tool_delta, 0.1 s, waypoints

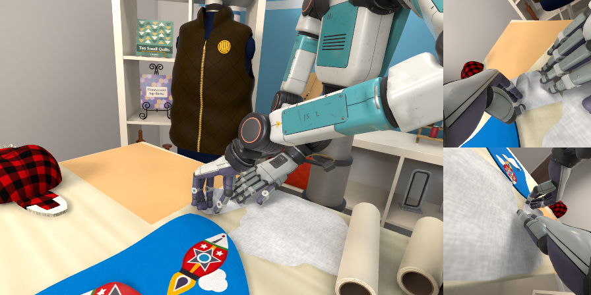R 140 364 630, -13 99 10, -90 -7 -44, 27, tips 55 104 75, 26 140 91, 4 151 95, -17 142 92, -39 120 81. L -1 327 539, -9 99 -13, 77 -2 -64, 12, tips 15 -34 122, 21 -60 122, 4 -61 123, -13 -61 120, -29 -65 108. Camera 1122, 2 32 95, 100 -6 0

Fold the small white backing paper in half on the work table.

R500497508501500499498t500500500i501499501m501499501r500500500 L501501505500501500488t502486495i500503499m501504498r500504500l501506500
